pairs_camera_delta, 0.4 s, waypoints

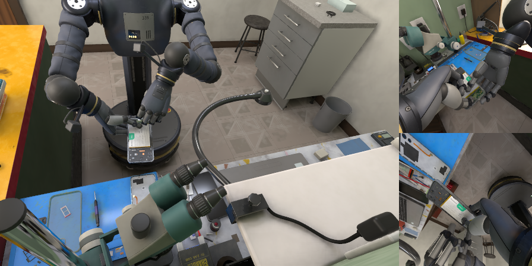R -189 -28 708, 93 -1 37, -28 63 72, 1, tips 19 54 118, 22 69 129, 4 71 123, -9 69 117, -30 64 111. L -182 -44 699, -49 56 67, 9 -73 68, 0, tips 15 -22 125, 19 -31 83, 6 -44 74, -10 -40 66, -21 -39 60. Camera 1427, 14 -65 -74

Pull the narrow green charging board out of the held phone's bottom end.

R: position x=+0 y=+0 z=+0 rotation rx=-0.1 ry=+0.0 rz=+0.0 grip=-1 thumb thumb_x=+3 thumb_y=+20 thumb_z=-13 index index_x=-2 index_y=-23 index_z=-6 middle middle_x=-1 middle_y=-2 middle_z=+2 ring ring_x=+0 ring_y=-3 ring_z=-1 little little_x=+0 little_y=+0 little_z=+0 | L: position x=-2 y=+4 z=+8 rotation rx=-3.4 ry=+1.4 rz=-1.0 grip=+1 thumb thumb_x=+0 thumb_y=+0 thumb_z=+0 index index_x=+0 index_y=+0 index_z=+1 middle middle_x=+0 middle_y=+0 middle_z=+0 ring ring_x=-1 ring_y=+0 ring_z=+0 little little_x=+1 little_y=+0 little_z=+0
